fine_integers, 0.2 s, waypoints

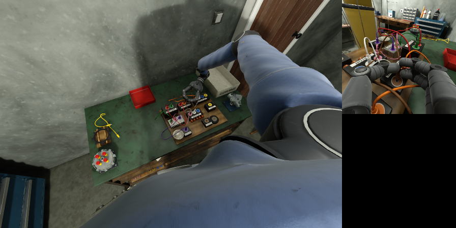R 656 -406 914, -47 81 -34, 86 51 5, 0, tips 0 -10 159, 15 10 160, -15 13 160. Base. Head -24 58. Camera 121 -36 1743, 48 -21 -85, -40 -92 0
65571,-40618,91414,-9489,-17493,-7314,0,0,-986,15888,1517,951,15996,-1517,1321,16023,0,0,0,-4114,10124

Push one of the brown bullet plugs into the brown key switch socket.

65702,-41047,91176,-9492,-17485,-7314,0,0,-487,15588,1517,655,15798,-1517,822,15823,2,0,1,-4117,10124
